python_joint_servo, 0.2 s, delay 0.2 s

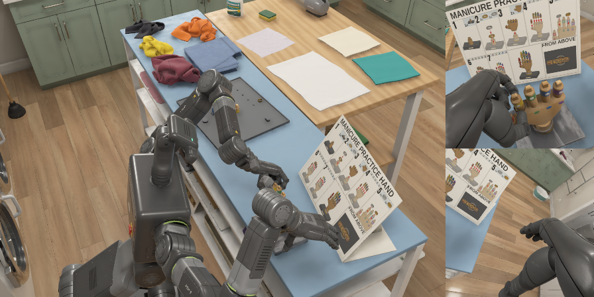R joints 156 69 -86 94 -83 109 -154, 412 -401 322, 0 0 -100, 100 0 0, 96, tips 15 -12 123, 21 106 124, 4 106 125, -13 107 122, -28 104 102. L joints 143 13 -94 113 85 -77 125, 432 -90 165, 9 -38 -92, -97 -23 0, 8, tips 18 -30 106, 19 -62 109, 6 -44 66, -10 -42 58, -21 -41 53. Torso joints 144. Base. Camera 90 -1026 1296, 14 72 -68, 97 -23 -5
right.servo_j([2.725, 1.206, -1.495, 1.639, -1.443, 1.897, -2.683])
right.gripper.move(0.096)
right.move_thumb(0.015, -0.012, 0.123)
right.move_index(0.021, 0.106, 0.124)
right.move_middle(0.004, 0.106, 0.125)
right.move_ring(-0.013, 0.107, 0.122)
right.move_little(-0.028, 0.104, 0.102)
left.servo_j([2.496, 0.225, -1.638, 1.976, 1.480, -1.350, 2.190])
left.gripper.move(0.008)
left.move_thumb(0.018, -0.030, 0.106)
left.move_index(0.019, -0.062, 0.109)
left.move_middle(0.006, -0.044, 0.066)
left.move_ring(-0.010, -0.042, 0.058)
left.move_little(-0.021, -0.041, 0.053)
torso.move(0.144)
base.move(0.000, 0.000, 0.000)

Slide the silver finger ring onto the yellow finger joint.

left.servo_j([2.493, 0.223, -1.640, 1.976, 1.477, -1.349, 2.192])
left.gripper.move(0.014)
left.move_thumb(0.018, -0.027, 0.106)
left.move_index(0.019, -0.066, 0.109)
left.move_middle(0.006, -0.045, 0.065)
left.move_little(-0.021, -0.041, 0.052)
